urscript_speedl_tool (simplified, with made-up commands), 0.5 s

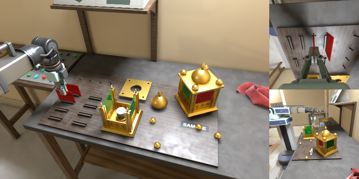R -356 575 643, 0 100 0, 29 0 96, 2. Camera 659, -4 67 74, 100 6 0

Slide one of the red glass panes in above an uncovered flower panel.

speedl(in_tool([-0.094, -0.029, -0.203, 0.00, 0.00, 0.00]), a=5)
rq_move(255)
